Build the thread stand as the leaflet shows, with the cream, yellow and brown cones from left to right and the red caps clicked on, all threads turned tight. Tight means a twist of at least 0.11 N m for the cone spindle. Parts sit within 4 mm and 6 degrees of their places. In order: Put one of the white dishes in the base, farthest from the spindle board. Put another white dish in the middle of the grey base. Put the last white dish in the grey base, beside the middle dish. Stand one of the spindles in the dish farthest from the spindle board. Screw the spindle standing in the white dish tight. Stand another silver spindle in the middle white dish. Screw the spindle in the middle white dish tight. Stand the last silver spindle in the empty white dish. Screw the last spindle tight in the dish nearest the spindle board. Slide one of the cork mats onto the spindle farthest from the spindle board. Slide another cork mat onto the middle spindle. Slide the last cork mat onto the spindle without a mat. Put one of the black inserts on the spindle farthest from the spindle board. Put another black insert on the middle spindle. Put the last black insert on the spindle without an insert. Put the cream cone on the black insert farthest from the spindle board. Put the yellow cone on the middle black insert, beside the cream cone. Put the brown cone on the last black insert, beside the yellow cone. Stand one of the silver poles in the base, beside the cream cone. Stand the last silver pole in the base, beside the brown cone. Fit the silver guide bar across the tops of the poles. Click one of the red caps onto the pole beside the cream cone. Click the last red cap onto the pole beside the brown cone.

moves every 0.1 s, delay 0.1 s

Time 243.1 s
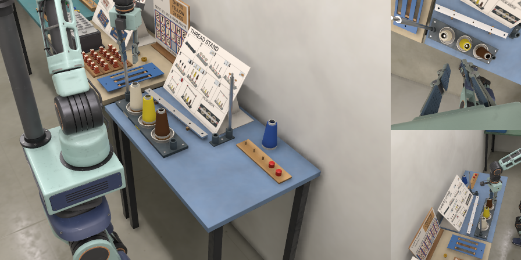C538 R445710624500600500595500469033e408610550

R553490485
R554491488
R555492490
R554494491
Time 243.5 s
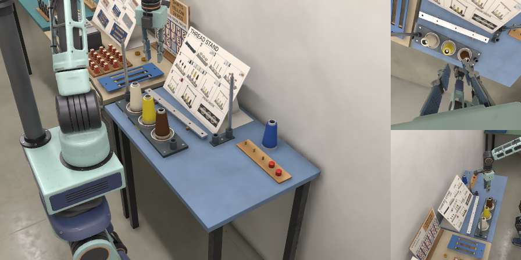C538 R468706618500600499595500469033e418608551

R555496491e523509512
R555498491
R555500491
R555501491
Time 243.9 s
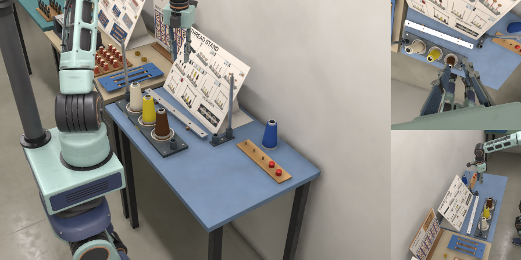C538 R492704614500600499595500469033e429611556

R555502490
R555503490
R554504489e534518509
R551503488e533519507
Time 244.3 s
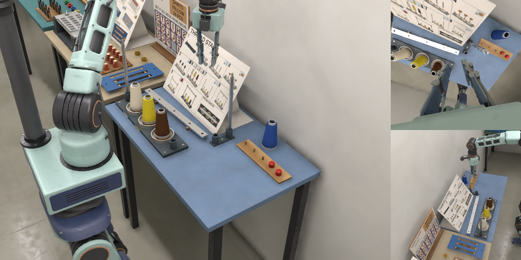C538 R516705610499600499595500469033e444618560

R547503487
R536501489
R522500492
R509499497
